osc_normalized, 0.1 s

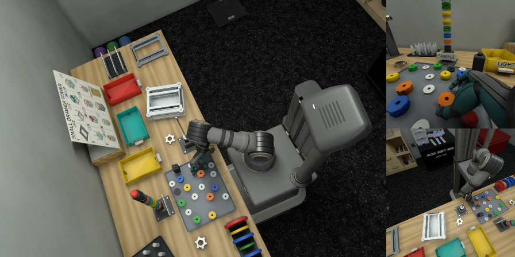R 335 -86 771, 4 71 -70, 100 -7 0, 31, tips 13 9 105, 12 69 106, 5 37 62. Base. Camera 290 330 2268, -1 -40 -92, -91 38 -16

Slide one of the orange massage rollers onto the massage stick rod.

[0.000, -0.002, -0.012, 0.000, 0.000, 0.000, 0.24, 0.000, 0.000, 0.000, 0.000, 0.000, 0.000, 0.000, 0.000, 0.000, 0.000, 0.000, 0.000]
